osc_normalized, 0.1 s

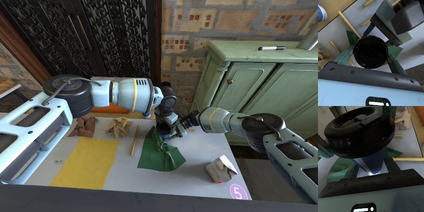R 494 -10 54, -31 85 -42, 94 34 1, 67. L 495 -9 139, 0 0 -100, -68 -74 0, 96. Base. Head 3 45. Camera 161 4 629, 71 4 -71, 5 -100 0

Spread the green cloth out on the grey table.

[0.000, 0.000, -0.005, 0.000, 0.000, 0.000, -0.17, 0.000, 0.000, 0.000, 0.000, 0.000, 0.000, -0.70, 0.000, 0.000, 0.000, 0.000, 0.000]
